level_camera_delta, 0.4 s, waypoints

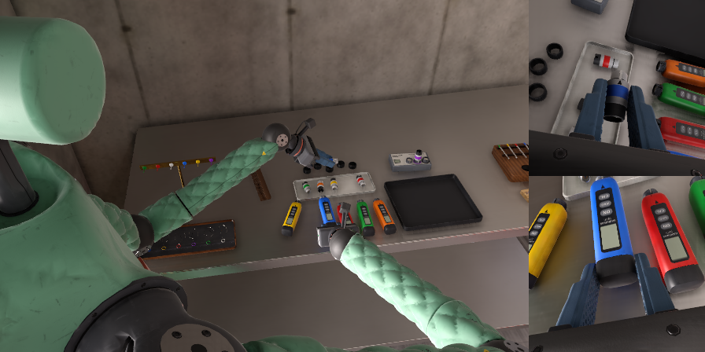R 139 1031 937, -8 56 82, 100 0 9, 34. L 151 944 1145, 79 60 14, 18 -1 -98, 20. Camera 1085, -4 66 75, 100 6 0

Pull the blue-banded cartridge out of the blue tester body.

R500533500500502500514 L554552521501479501480
